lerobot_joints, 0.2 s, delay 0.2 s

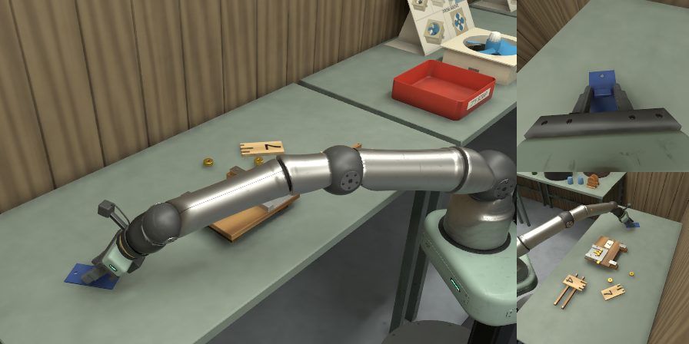R joints -5 71 5 32 -42 40 52, 919 11 840, 68 -30 -67, -40 -92 0, 40. Torso joints 395. Base. Camera 764 920 1641, -17 -82 -55, -98 21 0
{"j1.pos": -4.9, "j2.pos": 71.2, "j3.pos": 4.7, "j4.pos": 31.7, "j5.pos": -41.9, "j6.pos": 39.6, "j7.pos": 52.3, "grip.pos": 36, "t1.pos": 395.1, "forward.pos": 0.0, "left.pos": 0.0, "turn_left.pos": 0.0}

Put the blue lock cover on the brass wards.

{"j1.pos": -4.8, "j2.pos": 70.7, "j3.pos": 4.9, "j4.pos": 31.6, "j5.pos": -41.7, "j6.pos": 40.1, "j7.pos": 51.8, "grip.pos": 0, "t1.pos": 395.2, "forward.pos": -0.1, "left.pos": 0.0, "turn_left.pos": 0.0}
